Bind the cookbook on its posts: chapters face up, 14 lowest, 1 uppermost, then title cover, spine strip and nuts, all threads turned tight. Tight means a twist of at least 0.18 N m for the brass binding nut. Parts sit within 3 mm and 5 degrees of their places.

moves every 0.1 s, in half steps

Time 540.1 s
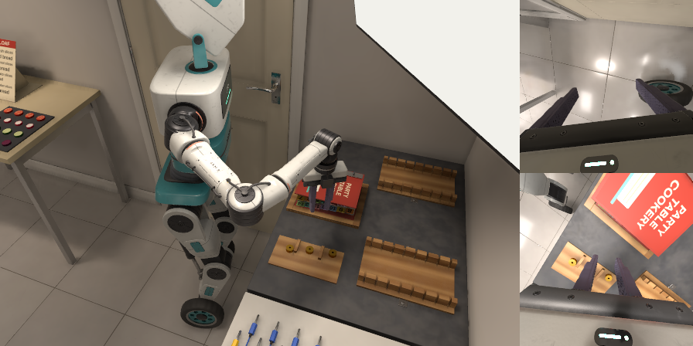C541 R546729463500600500596500527038e492670414 L396868619466594502594534496128e428729620

R468500409498402501500
R473504422498416501500
R478516437500430500500
R485550456500450500500
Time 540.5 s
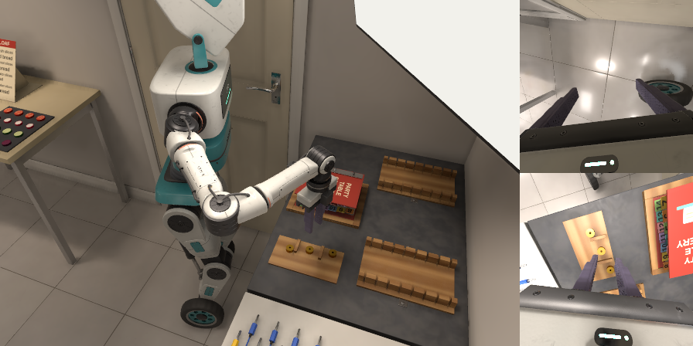C541 R541732447501600501565499576038e479668405 L396868619466594502594534496128e428729620

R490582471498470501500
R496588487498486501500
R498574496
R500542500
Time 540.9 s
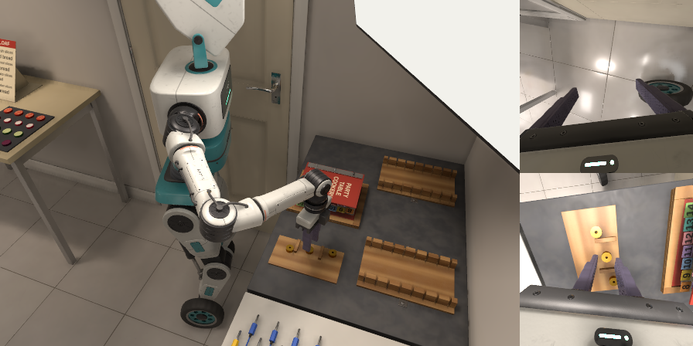C541 R539749444500600500557500582038e476673404 L396868619466594502594534496128e428729620

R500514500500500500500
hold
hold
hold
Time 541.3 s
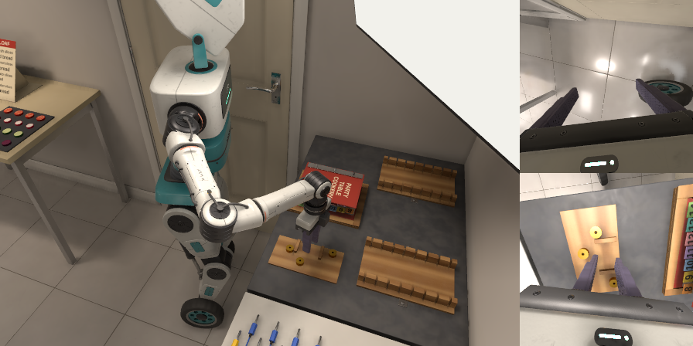C541 R539750444500600500557500582038e476674405 L396868619466594502594534496128e428729620

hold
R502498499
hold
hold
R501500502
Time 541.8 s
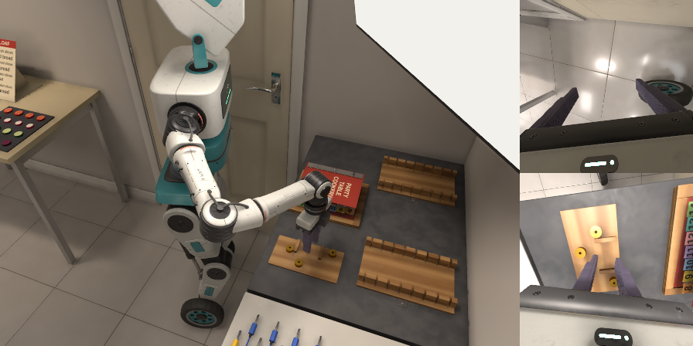C541 R540749444500600500557500582038e476674405 L396868619466594502594534496128e428729620

hold
hold
R500468500
R499434498
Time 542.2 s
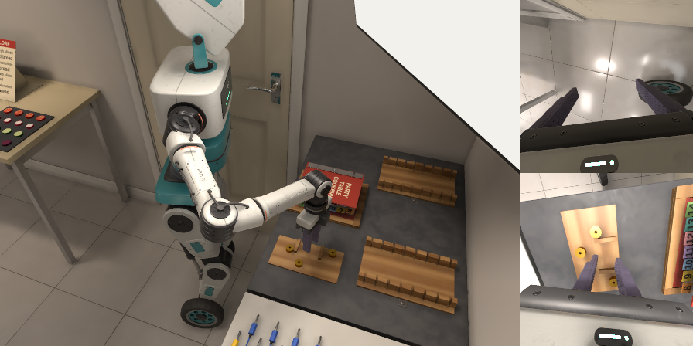C541 R540747444500600500557500582038e476673405 L396868619466594503594534496128e428729620

R497410495500498500500
R489408487500492500500
R470442461500476500500
R451492437501462502500
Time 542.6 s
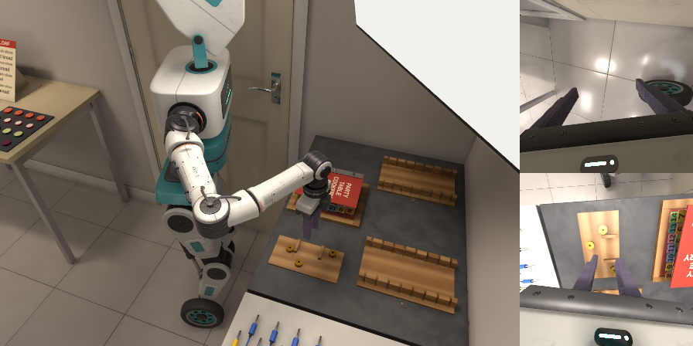C541 R537729440501600500550500587038e472667402 L396868619466594502594534496128e428729620

R457548443501466502500
R475584468498480501500
R491590487498492501500
R497574495
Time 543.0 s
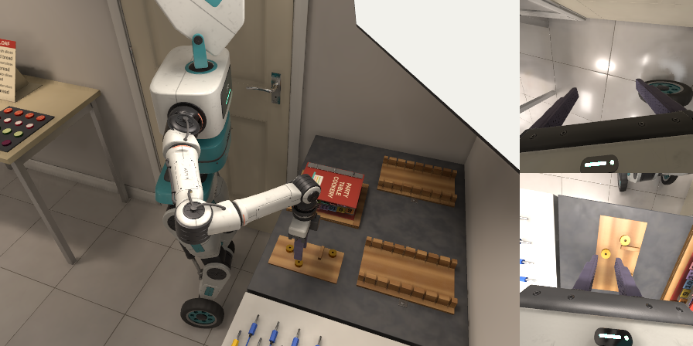C541 R530742432500600500534500594038e463669399 L396868619466594502594534496128e428729620

R499542498
R500514500
hold
hold
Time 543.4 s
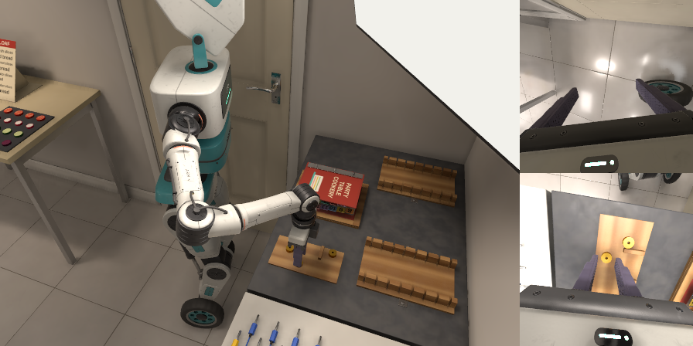C541 R530750432500600500534500594038e463670400 L396868619466594502594534496128e428729620

R501512502
R501526502
R501532502e505504502
R500528500500500500462e505500502
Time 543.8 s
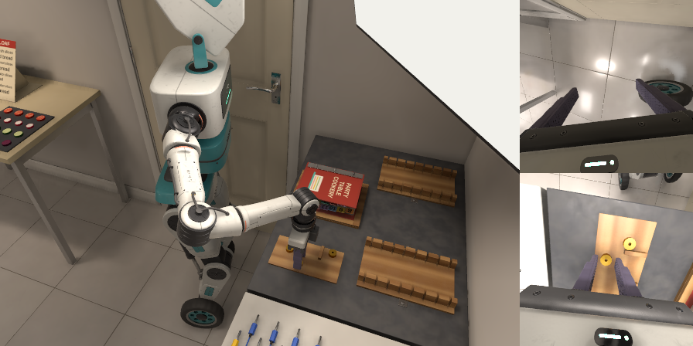C541 R530754432500600500534500594038e464671400 L396868619466594503594534496128e428729620

R500514500
R500504500
hold
R500500500
hold
R500496500
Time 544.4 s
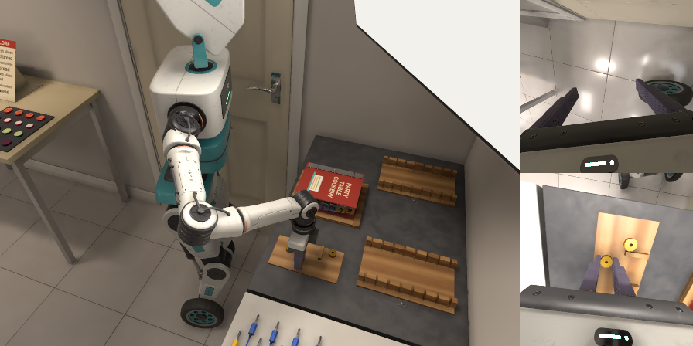C541 R530756432500600500534500594025e465671400 L396868619466594503594534496128e428729619

R500470500
R500440500
R500416500
R502404504500498500500
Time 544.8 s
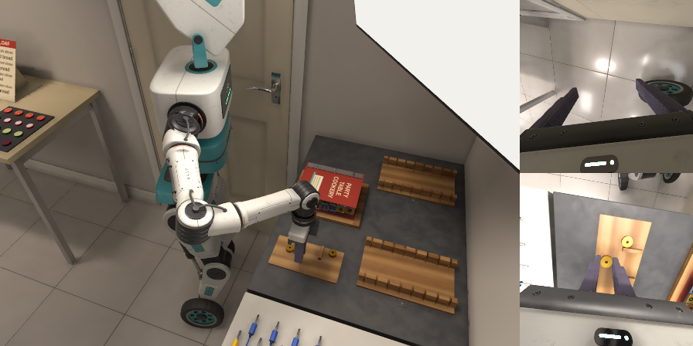C541 R530747432500600500534500594025e463668399 L396868619466594502594534496128e428729619

R506402517500494500500
R512410534501488502500
R525432559501480502500
R534458579500474500500
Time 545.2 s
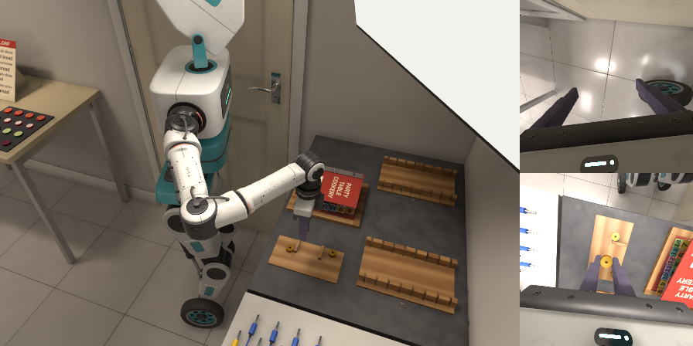C541 R532727437500600500528500596025e469666401 L396868619466594502594534496128e428729619

R538478591498470501500e581502534
R540486594500470500500e582498540
R541490596500470500500
R539492597502468499500
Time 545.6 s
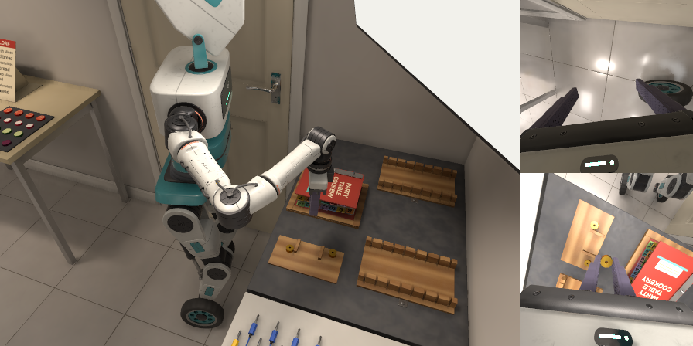C541 R542722460500600499503501600025e488666410 L396868619466594502594534496128e427729620

R540492594502468499500
R540492594502468499500
R540492594500468500500
R540492594499470498500
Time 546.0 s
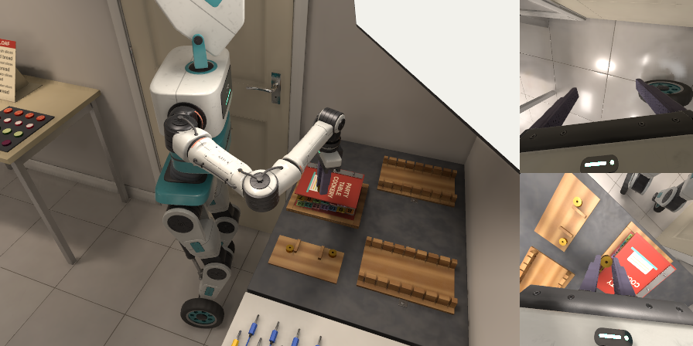C541 R551720481499600500478500598025e504666424 L396868619466594502594534496128e427729620

R540490594501470497500
R540490594502468499500
R541492596502468499500
R541492596501468497500
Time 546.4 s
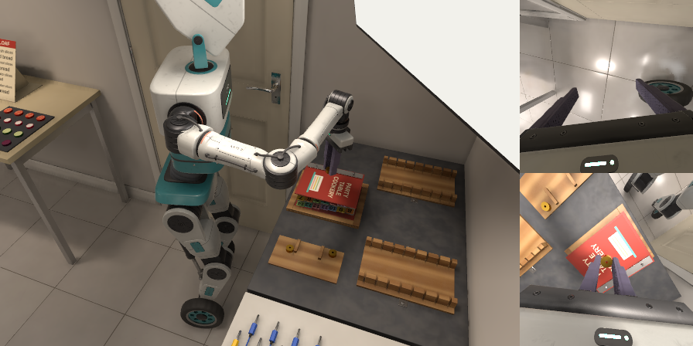C541 R560718502499600500455500589025e515664443 L396868619466594502594534496128e427729620

R540492594501470497500
R537494589501472497500
R528512566501478497500
R518530540500486500500
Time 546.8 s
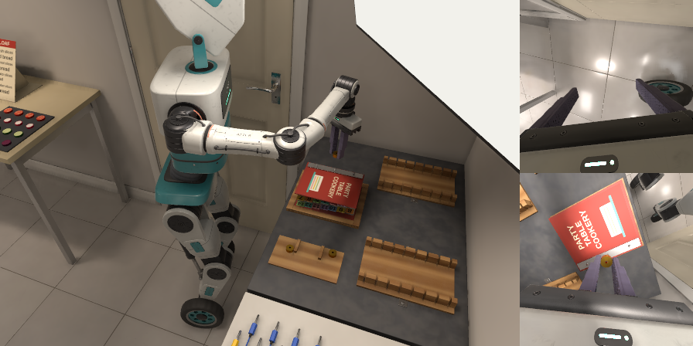C541 R567718520500600500438500578025e521662462 L396868619466594502594534496128e427729620

R509526518500494500500
hold
hold
R499498498502500499500
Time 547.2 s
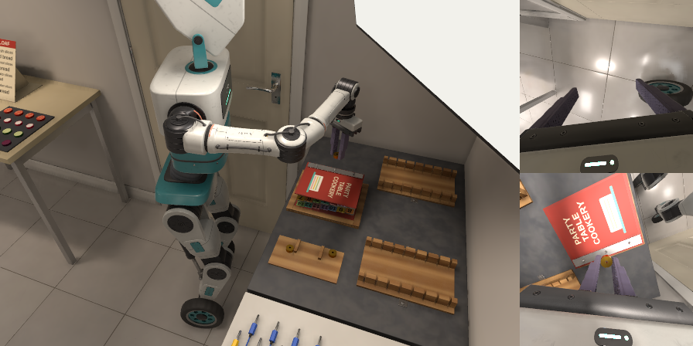C541 R568721523500600499435500576025e521663465 L396868619466594502594534496128e427729620

hold
hold
R500522500
R502542499
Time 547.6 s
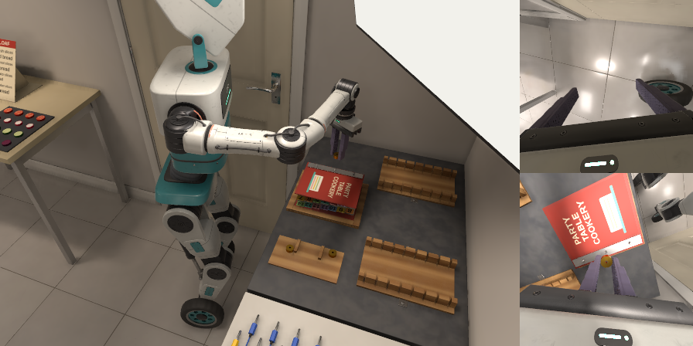C541 R568723523500600500435500576025e521664464 L396868619466594502594534496128e427729620

R502552499
R502548499
R499538498
R500524500
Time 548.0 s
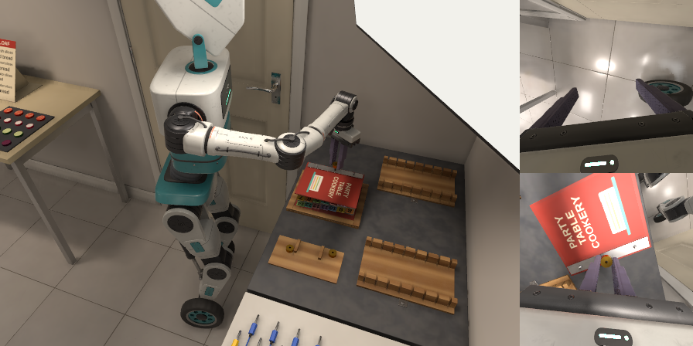C541 R569733522500600500435500576025e521669464 L396868619466594502594534496128e427729620

R500518500
R500516500
R500510500
hold
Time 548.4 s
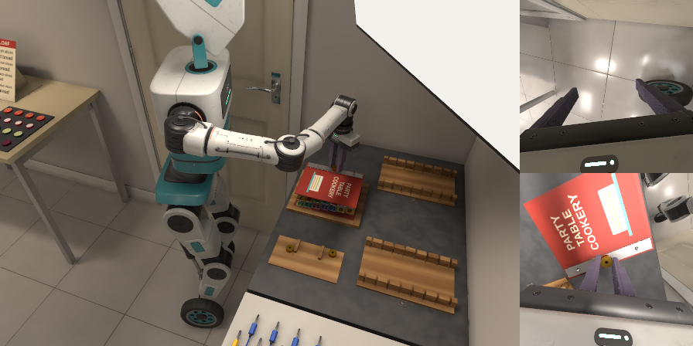C541 R568736522500600500435500576025e521671464 L396868619466594502594534496128e427729620

hold
R500502500500550500500
R500502500500600500500
R500502500500616500500
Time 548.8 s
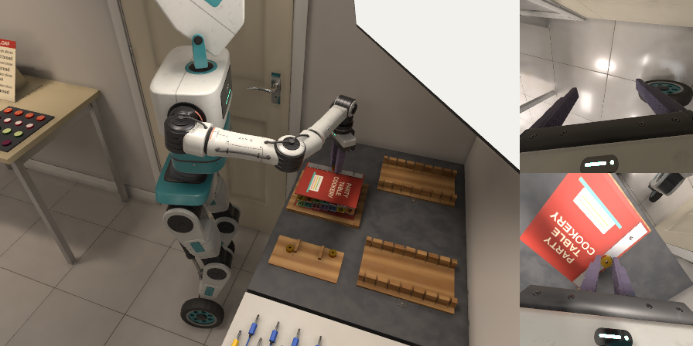C541 R568736522500600500478500597025e521671464 L396868619466594502594534496128e427729620

R501502502500618500500
R501502502500618500500
R501502502500618500500
R501502502500620500500
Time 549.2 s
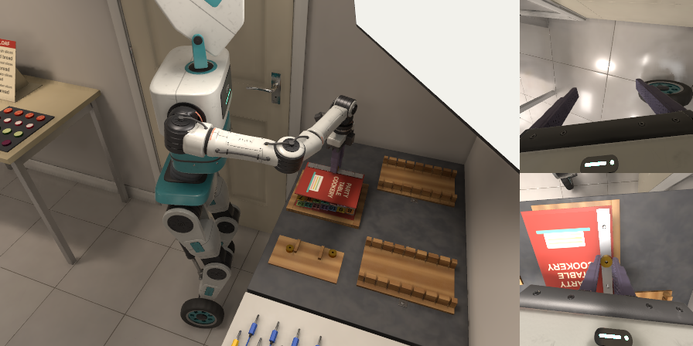C541 R568736522500600500562500579025e521672464 L396868619466594502594534496128e427729620

R502502504500620500500e499514507
R502502504500618500500
R502502504502618499500
R502502504502620499500
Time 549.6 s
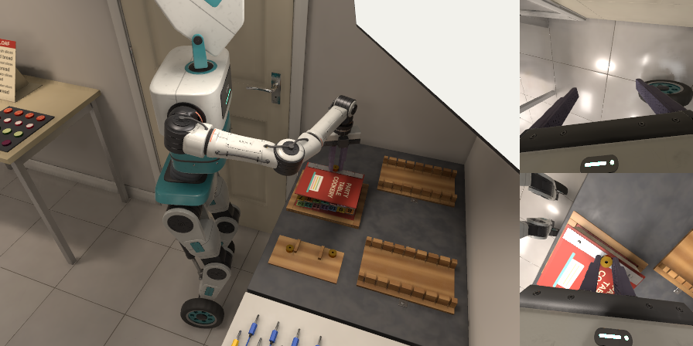C541 R568736522500600500600500501025e520675465 L396868619466594503594534496128e427729620

R503502505502620499500
R503502505501618497500
R504502504499618498500e495520509
R504502504501618497500
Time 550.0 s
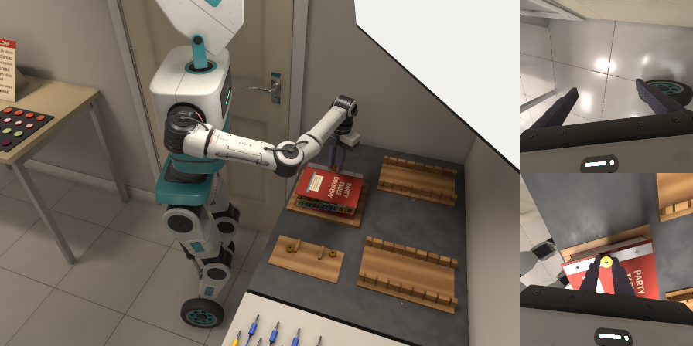C541 R568736522499600499563500422025e520677466 L396868619466594503594534496128e428729620

R504502504501620497500
R506502504501620497500
R506502504501618497500
R505502502499618498500
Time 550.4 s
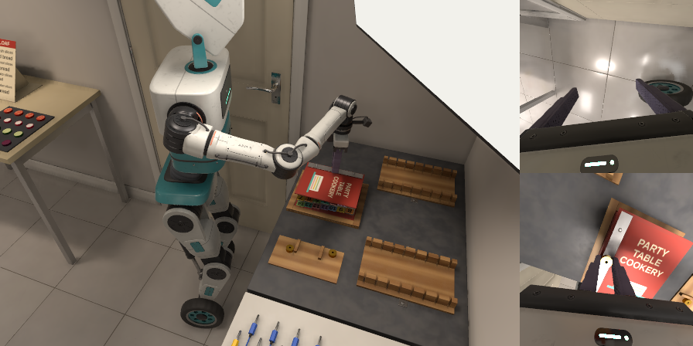C541 R568736522499600500479500402025e519680467 L396868619466594503594534496128e428729620

R505502502499620498500
R505502502499620498500
R504500500499620498500
R504500500499620498500
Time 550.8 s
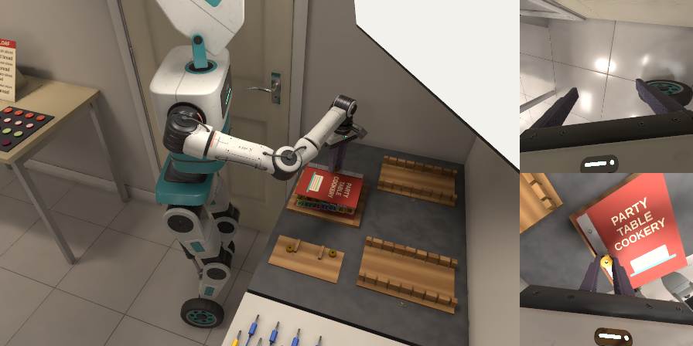C541 R568736523500600500416500446025e518683468 L396868619466594502594534496128e428729619

R504500500499618498500e495520512
R504500500499618498500
R504500498500612500510
R502500499500572500506
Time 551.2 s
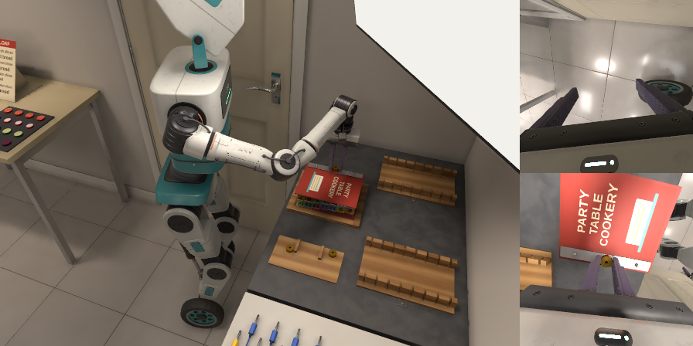C541 R568736523499600500405499530025e517687471 L396868619466594502594534496128e427729620

R502500499499528498500
hold
hold
hold
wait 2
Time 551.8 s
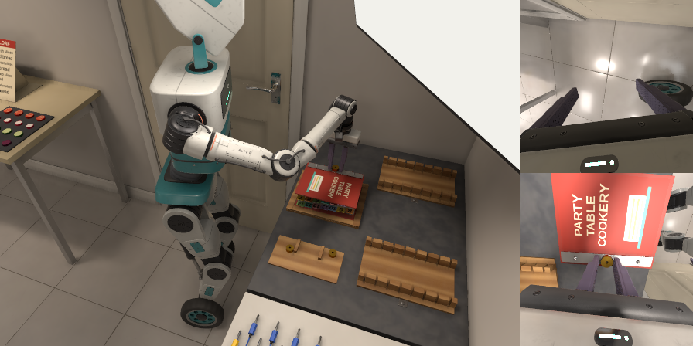C541 R569736522500600500409500542031e517688471 L396868619466594502594534496128e427729620

R500500500500450500500
R500500500500402500500
R500500500500386500500
R500500500501384502500
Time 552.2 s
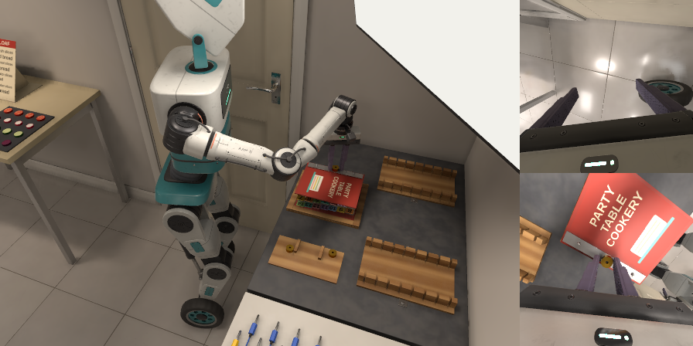C541 R568736522500600500401500485031e518685469 L396868619466594502594534496128e427729620

R500500500501382502500e504486494
R500500500500382500500
R500500500500384500500
R500500500500384500500
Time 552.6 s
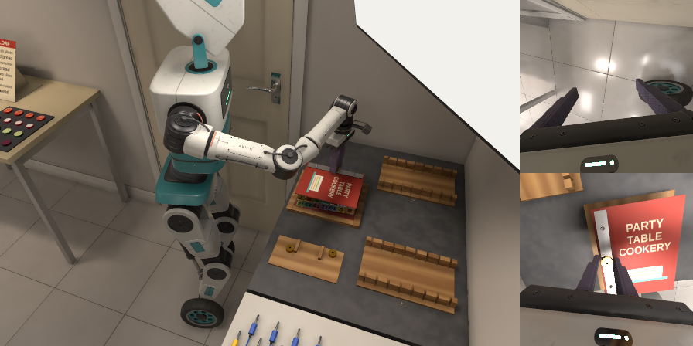C541 R568736522500600500450500414031e519681468 L396868619466594502594534496128e428729620

R500500500502382499500
R500500500500382500500
R500500500500384500500
R501500502500384500500e501494497
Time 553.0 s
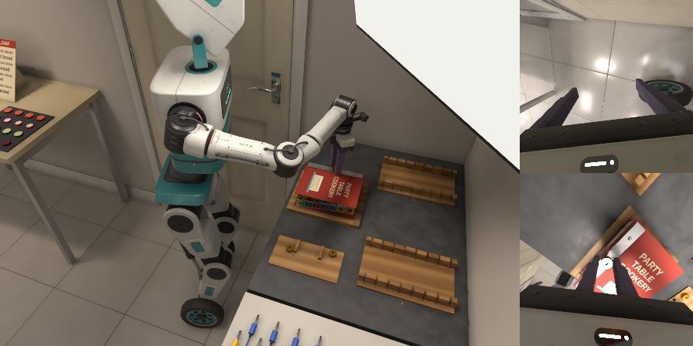C541 R569736522500600500535500406031e520678466 L396868619466594502594534496128e428729620

R500500500500384500500
R500500500500382500500
R500498500500382500500
R500500500501384502500
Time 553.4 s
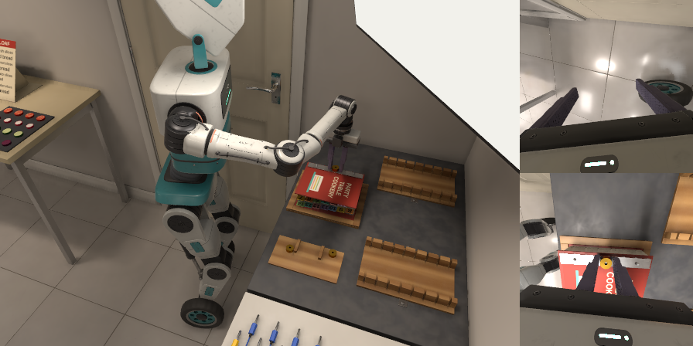C541 R568736523501600500595499469031e520676465 L396868619466594502594534496128e427729620

R500500500501384502500
R502500499500384500500
R499500498500382500500
R500500500500382500500
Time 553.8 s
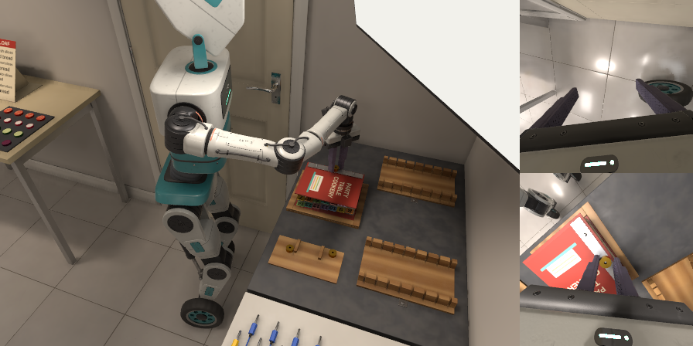C541 R568736522500600500584500554031e520673465 L396868619466594502594534496128e427729620

R500500500500384500500
R500500500500384500500
R500500500500384500500e500498500
R500500500500382500500
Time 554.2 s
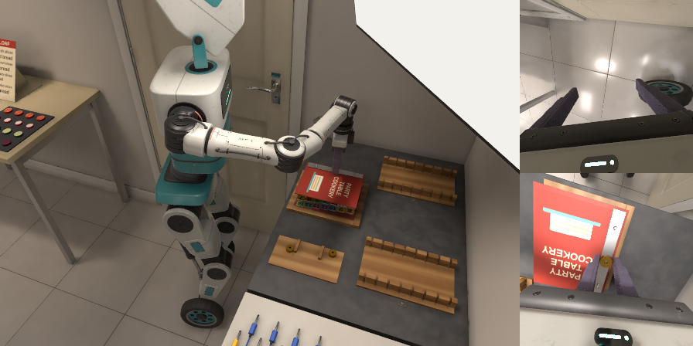C541 R569736522500600500523500597031e521672464 L396868619466594502594534496128e427729620

R500500500500382500500
R500500500500392500469
R500500500500430500500
R500500500500472500500
